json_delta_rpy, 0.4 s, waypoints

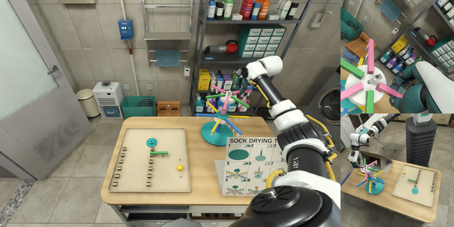R 457 -701 344, 2 -9 -100, 90 -43 6, 6, tips 15 35 124, 24 56 126, 7 57 125, -10 43 56, -22 42 51. Base. Head -30 42. Camera 64 -49 790, 64 -37 -67, -50 -87 0

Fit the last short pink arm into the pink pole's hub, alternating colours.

{"arm": {"position": {"x": -4.1, "y": 1.9, "z": -8.9}, "rotation": {"roll": 0.0, "pitch": -0.2, "yaw": -5.4}, "grip": 0.00, "thumb": {"thumb_x": 3.6, "thumb_y": 23.6, "thumb_z": -9.3}, "index": {"index_x": -3.6, "index_y": -13.5, "index_z": -5.9}, "middle": {"middle_x": -1.8, "middle_y": -10.8, "middle_z": -5.1}, "ring": {"ring_x": -0.2, "ring_y": 0.3, "ring_z": -0.3}, "little": {"little_x": 0.7, "little_y": -0.9, "little_z": -0.3}}, "base": {"forward": 0.1, "left": 0.0, "turn_left": 0.0}}
